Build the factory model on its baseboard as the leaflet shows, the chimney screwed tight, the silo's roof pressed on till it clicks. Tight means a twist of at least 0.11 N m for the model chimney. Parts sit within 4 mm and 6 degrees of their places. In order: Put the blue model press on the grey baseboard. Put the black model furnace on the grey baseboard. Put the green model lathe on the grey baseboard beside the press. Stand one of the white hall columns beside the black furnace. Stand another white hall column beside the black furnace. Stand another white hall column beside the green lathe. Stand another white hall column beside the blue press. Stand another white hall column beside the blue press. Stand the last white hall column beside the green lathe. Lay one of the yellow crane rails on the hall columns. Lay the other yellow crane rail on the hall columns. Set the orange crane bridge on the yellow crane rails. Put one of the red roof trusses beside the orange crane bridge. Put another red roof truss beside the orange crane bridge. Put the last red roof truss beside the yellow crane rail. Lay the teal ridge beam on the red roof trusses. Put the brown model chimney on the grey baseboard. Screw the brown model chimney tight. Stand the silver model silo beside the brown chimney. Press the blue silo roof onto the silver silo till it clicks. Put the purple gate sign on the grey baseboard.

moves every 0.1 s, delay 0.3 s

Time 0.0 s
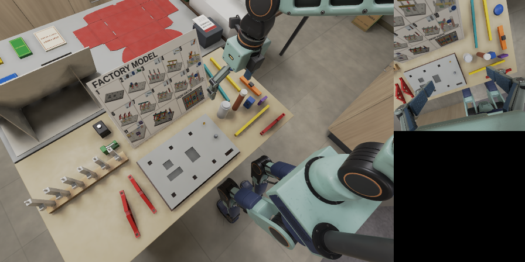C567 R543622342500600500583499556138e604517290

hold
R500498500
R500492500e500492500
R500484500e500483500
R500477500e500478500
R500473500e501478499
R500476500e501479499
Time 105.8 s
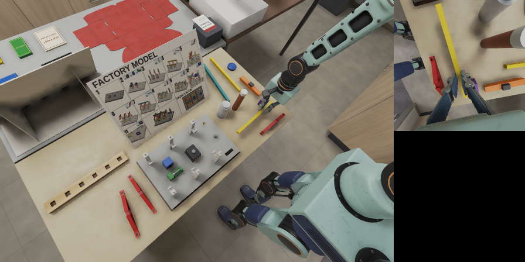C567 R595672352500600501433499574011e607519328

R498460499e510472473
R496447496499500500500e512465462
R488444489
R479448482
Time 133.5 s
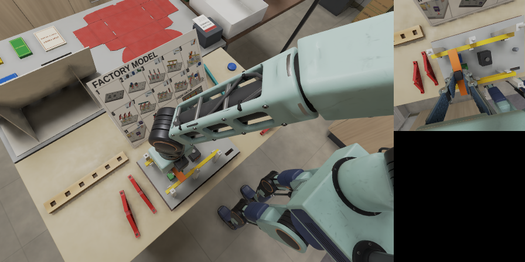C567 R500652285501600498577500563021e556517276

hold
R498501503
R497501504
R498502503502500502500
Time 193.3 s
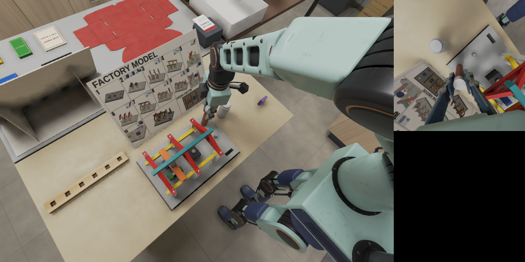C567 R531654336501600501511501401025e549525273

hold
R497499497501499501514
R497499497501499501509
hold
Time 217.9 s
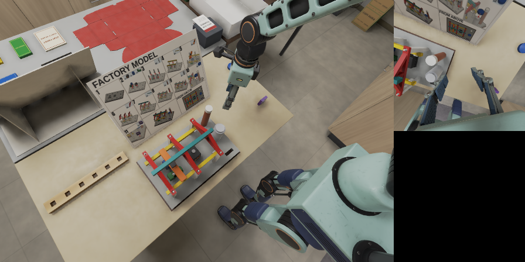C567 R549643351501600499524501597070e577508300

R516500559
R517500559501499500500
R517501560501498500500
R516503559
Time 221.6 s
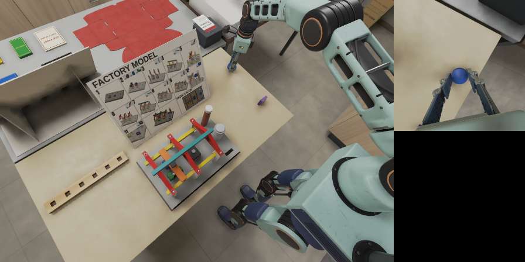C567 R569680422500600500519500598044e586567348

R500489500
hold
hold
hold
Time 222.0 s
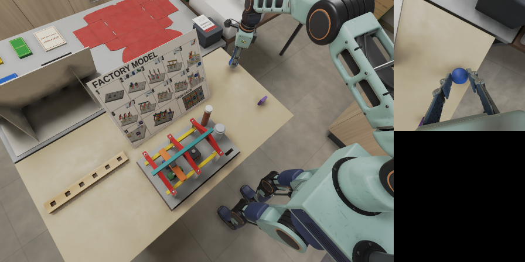C567 R568673422500600500519500598044e586562347

R499492497
R497485490
R492482473500501500500
R487485456
R484485446e482453470
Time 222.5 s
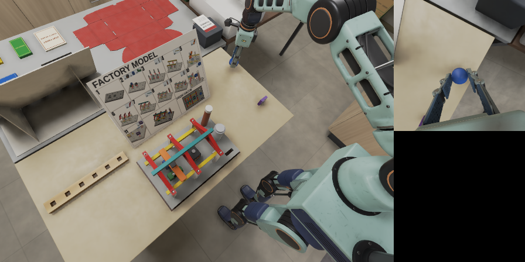C567 R568672421500600500519500598044e586560346

R485486444499501500500e484459469
R485486444
R485486445499501499500
R484487444499501499500
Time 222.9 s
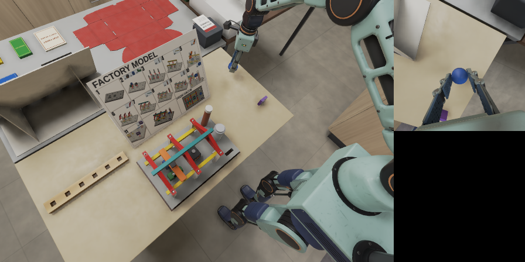C567 R564665405500600501520499598044e580541337

R484487444499501500500
R484486444498501500500
R484486444498502500500
R485487445
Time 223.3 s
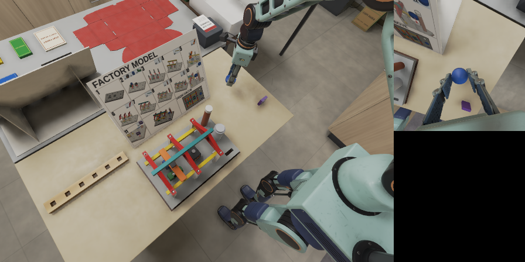C567 R557659380500600501522499598044e576525322

R485487445
R484487444499501500500
R484487445
R484487446499501499500e499484461
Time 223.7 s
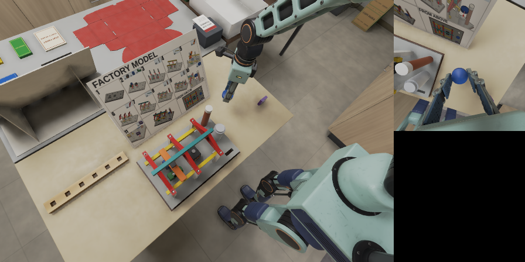C567 R551653356499600501524500597044e575514307

R486489449
R491500466500501500500
R496510484
R498509496
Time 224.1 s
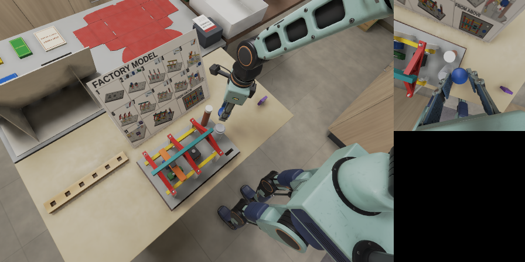C567 R544647332499600501525500597044e575506290

R500503500499500500500
R500500500
hold
hold
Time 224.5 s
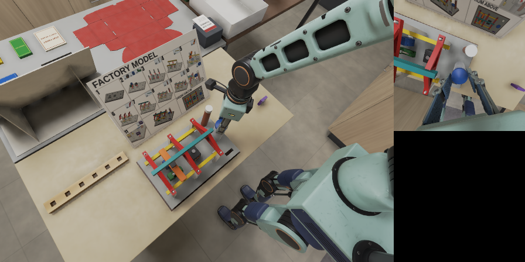C567 R541648322499600501526500597044e573505285

hold
R500503500
R501506500
R501507500
R500505499
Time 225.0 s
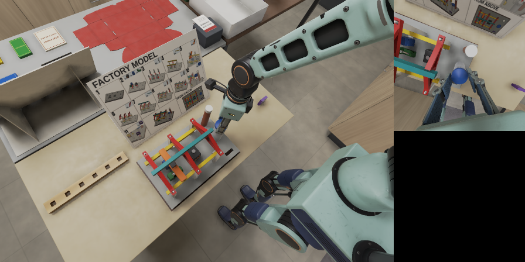C567 R541648322499600500526500597044e573505286

R500505499
R500505500
R500505501
R500505500
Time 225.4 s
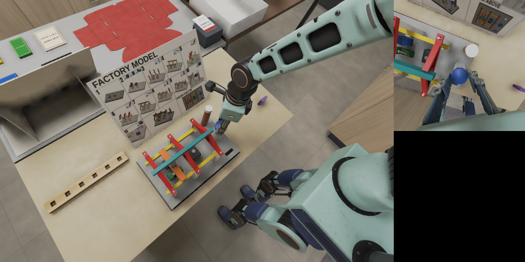C567 R542651322499600500526500597044e572506287

R500505500500500501500
R500504500
R500504500
R500504500
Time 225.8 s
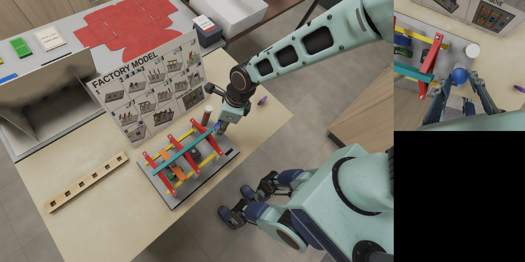C567 R541653322499600500526500597044e571508288

R500505500
R500505500500500500500
hold
hold
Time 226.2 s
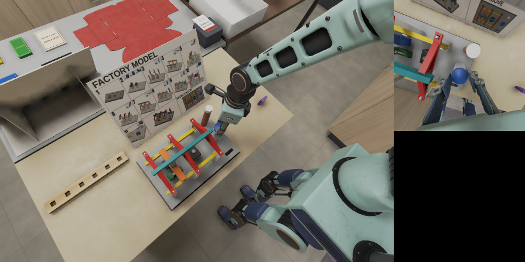C567 R542654322498600500526500597044e570508289

hold
R500501500
R500498500
R500495500
R500493500
R500495500
R500498500
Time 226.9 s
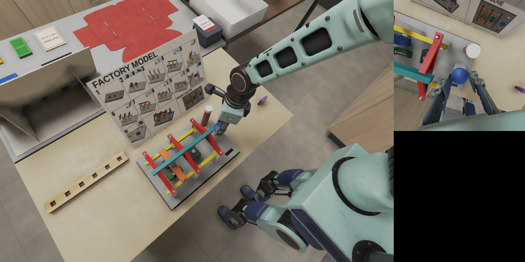C567 R541654322499600500526500597044e571508288

hold
hold
hold
R500502500
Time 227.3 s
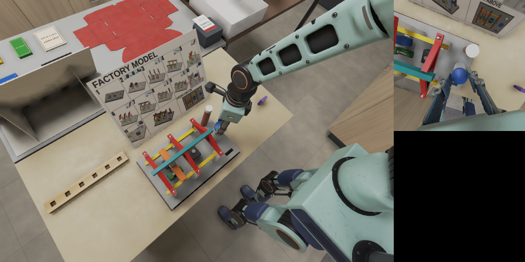C567 R541652322499600500526500597044e572507288

R500504500
R500505500
R500504500500500500515
R500502500500500500512
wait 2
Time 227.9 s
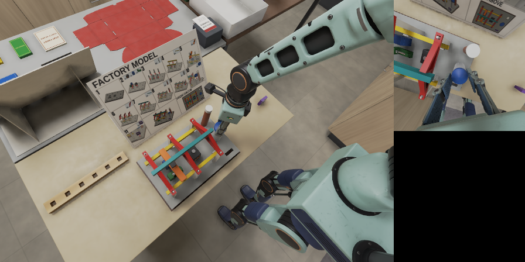C567 R542653322499600500526500597044e571508288

hold
hold
R500490500
R502480502500501500508
R514475511500504500500
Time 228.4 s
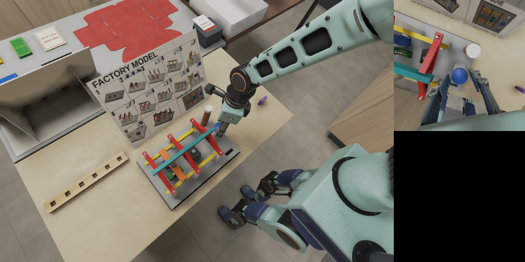C567 R541654322499600500526500597056e571508289

R528476522500508500500
R540485532500511500500
R547495537499514499500e514497516
R548500539499515499500e510501519
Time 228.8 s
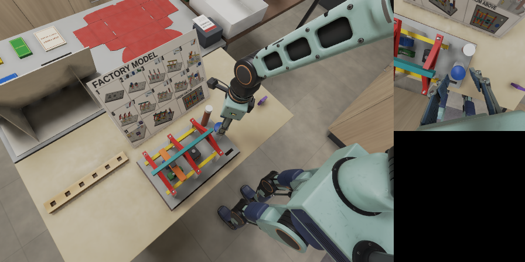C567 R544647324499600501528500596065e576504286

R548501540500514499500
R550501540500514499500
R549501539500514499500
R548502539501514499500
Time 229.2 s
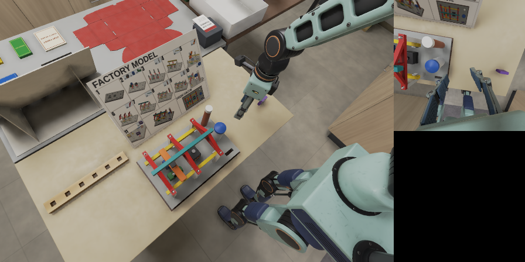C567 R562643339499600500546501589064e584501292

R547505538501514499500
R543516534500513500500
R537528529500511500500
R526540521501508499500
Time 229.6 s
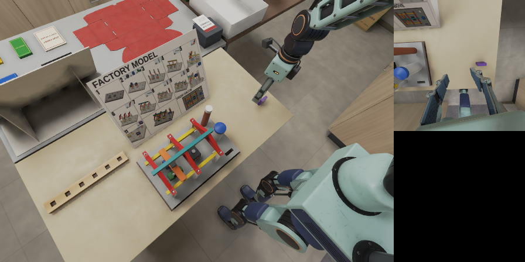C567 R584644356499600500564500577064e589504304

R515545512501505499500e498530535
R506538506e498525526
R501527502e500517517
R499513500e501508508
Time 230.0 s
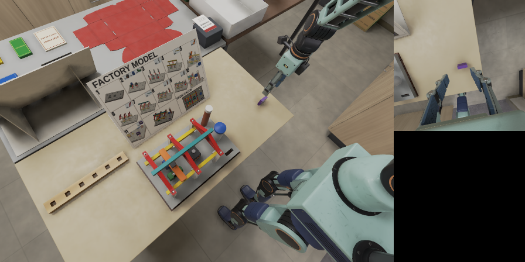C567 R599655368500600499576501565064e592513320

R500504499e501502502
Re500499499
hold
hold
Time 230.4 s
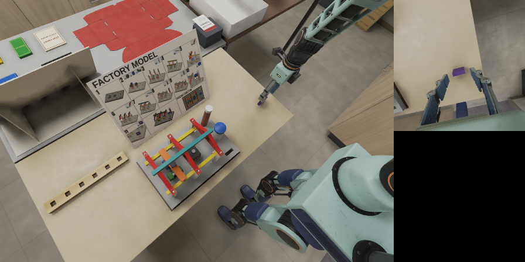C567 R601667370500600500577500564065e592521328

hold
R498508499
R498517499
R499521499
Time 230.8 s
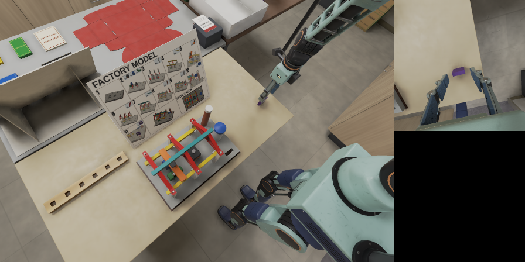C567 R601667370500600500577500564064e592521328

R500520499
R500512500
hold
R500500500
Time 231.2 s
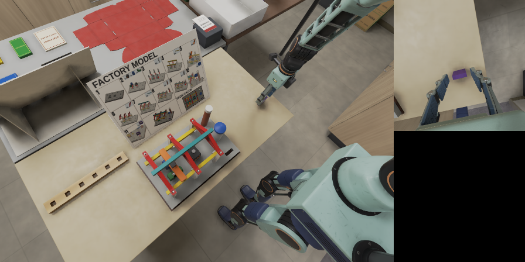C567 R600674369500600500577500564064e592525331

R500500500500500500460
R500500500500500500460
R500500500500500500460
R500500500500500500460
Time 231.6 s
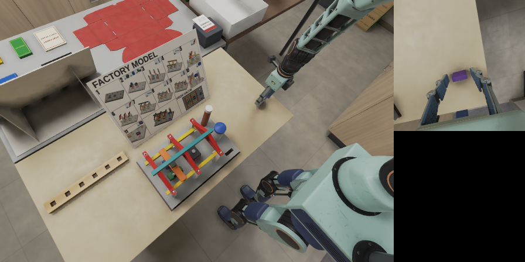C567 R600676369500600500577500564064e592527333

R500500500500500500460
R500500500500500500490
R500499500500500500490
R500492500500500500490
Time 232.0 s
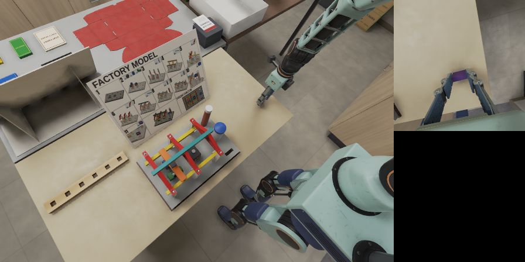C567 R600676369500600500577500564039e592527333

R500485500
R500482500
R500483500
R500489500
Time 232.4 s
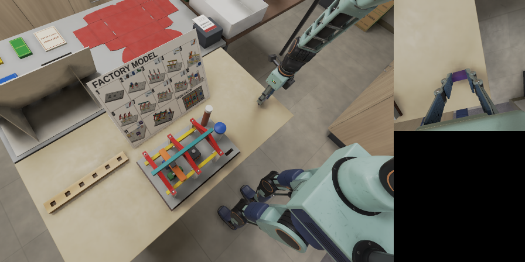C567 R600674369500600500577500564039e592526332

hold
R500500500
hold
R499500499
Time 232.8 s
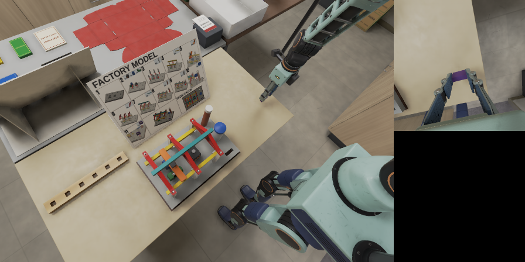C567 R600668369500600500577500564039e592521328

R493499491
R486498481
R475498467
R466497455
R462496449499500500500e475488471
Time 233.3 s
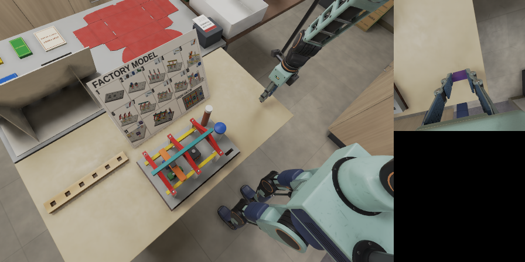C567 R599668368500600500577500564039e591521328

R461497448e474490469
R461497448e476491468
R461496448498501499500e477492465
R461496447e477493463
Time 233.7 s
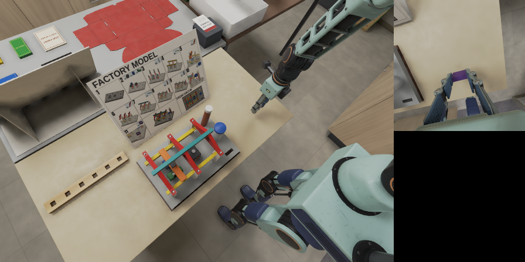C567 R586667350500600500577500564039e584515317

R461497447e477495459
R461497447e478496457
R465498452e481498459
R476505467e486504478
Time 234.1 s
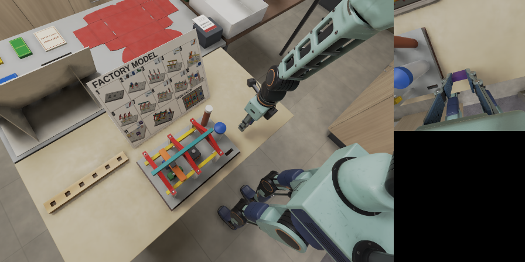C567 R569665327501600499578500563039e573512302

R487512482e490509500
R495510495
hold
R500500500
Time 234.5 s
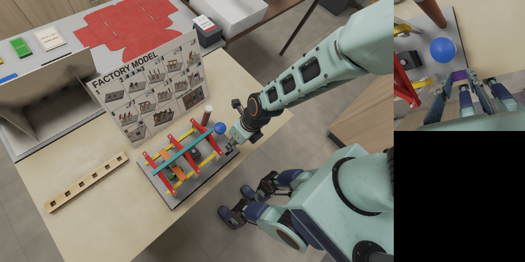C567 R556665308502600499578499563039e565511285

hold
hold
R502502499
R504503498
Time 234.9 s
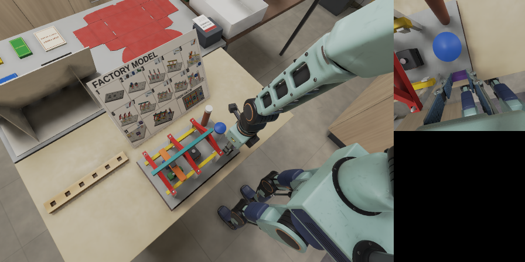C567 R554668306501600499578500563039e563513288

R504504498
R502504499
R500505500
R499506500
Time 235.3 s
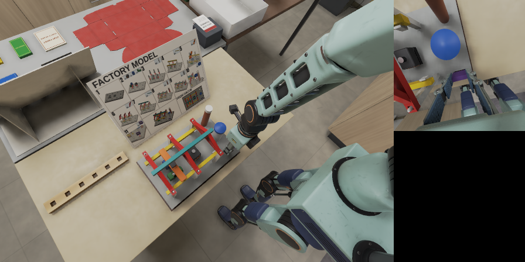C567 R555669306501600499578500563039e564513289

R500509500
R500511500
R500510500
R500506500500500501500
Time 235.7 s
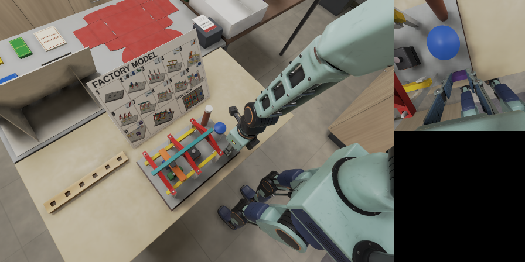C567 R555671306501600499577500563039e563515291

hold
hold
hold
hold
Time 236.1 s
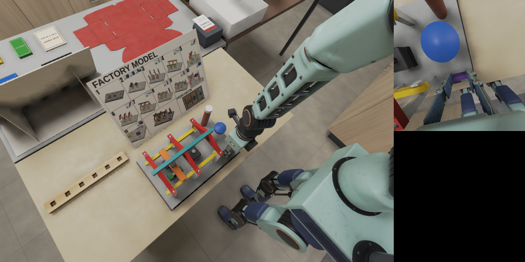C567 R555674306500600499577500563039e562518296

hold
R500502500500500500515
R500502500500500500511
R500501500
hold
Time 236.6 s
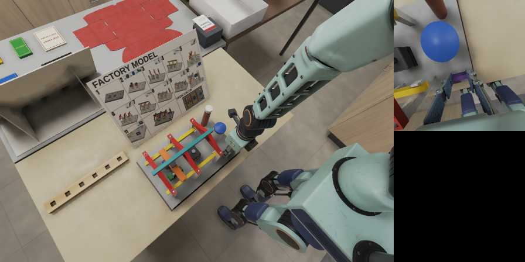C567 R555674306500600499577500563039e563518297

R500495500
R500488500
R501475499500500500512
R501461498
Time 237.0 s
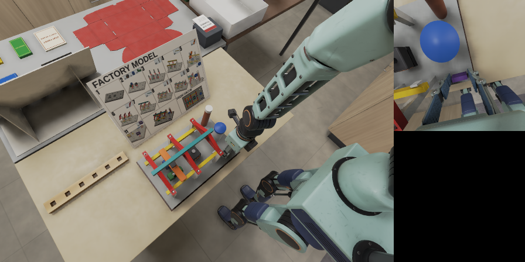C567 R555675306500600499577500563050e563518297

R503453495
R508453491
R511454488
R511453486
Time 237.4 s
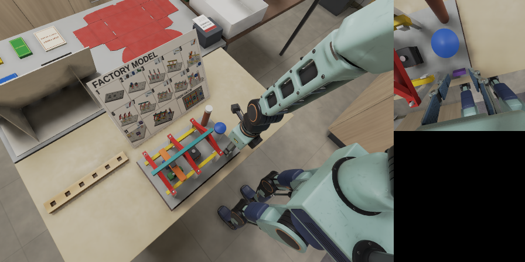C567 R556664305500600499577501563062e567510286

R510461488
R508473491
R505485495500500498500
R502494498
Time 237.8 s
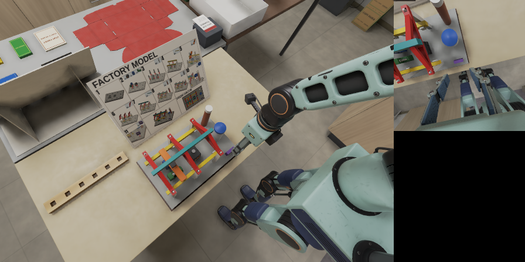C567 R559644300499600499578501563062e585496269

hold
hold
hold
hold
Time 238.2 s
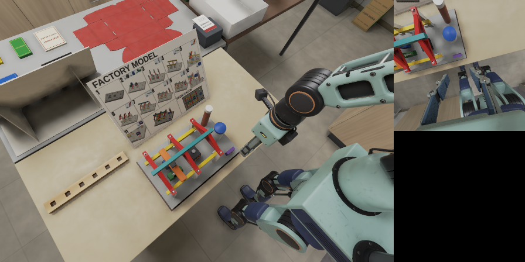C567 R562636298500600499578501563062e596492266

hold
hold
hold
hold
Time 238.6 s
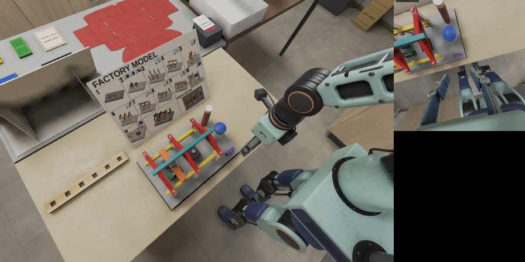C567 R562636298501600499578500563062e596492266

hold
hold
hold
hold
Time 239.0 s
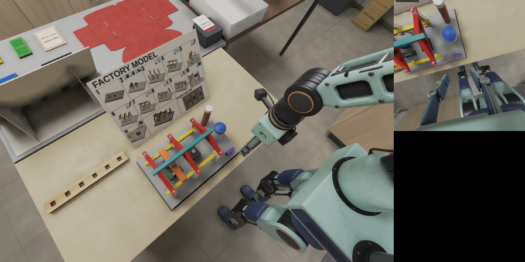C567 R562636298501600499578500563062e596492266

done
